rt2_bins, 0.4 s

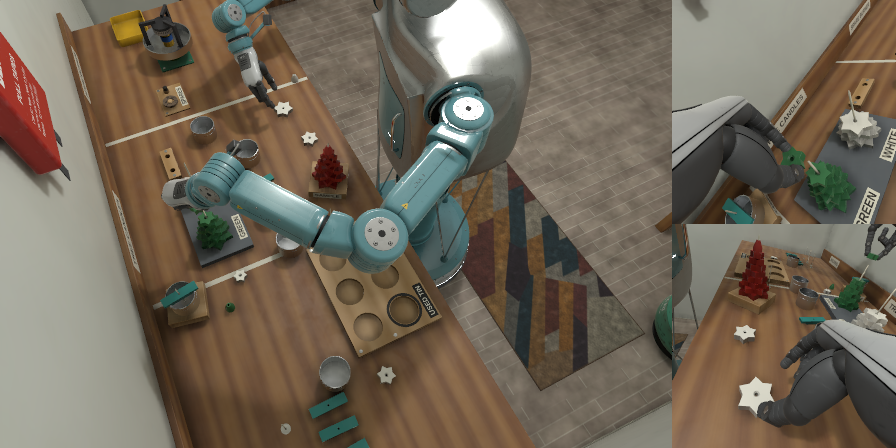R 422 -183 63, -44 12 -89, 26 96 0, 33, tips 15 14 124, 15 80 125, 6 44 75. L 637 204 181, -7 -20 -98, -95 31 0, 10, tips 15 -29 124, 15 -62 125, 7 -45 63. Base. Camera 473 770 1017, -11 -47 -87, -97 24 0

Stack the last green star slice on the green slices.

0 115 132 104 128 128 128 167 128 128 128 128 128 128 128 128 128 126 119 119 128 128 131 255 128 128 128 128 128 128 128 128 128 128 128 128
